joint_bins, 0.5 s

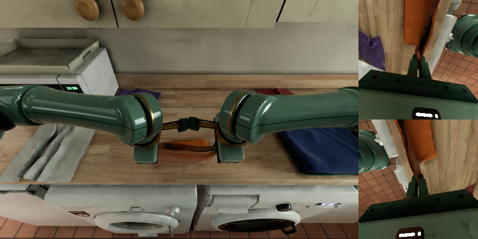R joints 88 36 -88 135 106 -116 46, 364 -112 1095, 32 0 -95, 95 0 32, 5. L joints 87 28 -88 131 107 -120 52, 363 73 1093, 33 0 -94, -94 0 -33, 7. Torso joints 427. Base. Head 0 46. Camera 120 0 1465, 70 0 -72, 0 -100 0

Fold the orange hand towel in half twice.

105 128 129 108 123 137 105 1 103 130 132 109 124 137 103 17 127 128 128 128 128 128
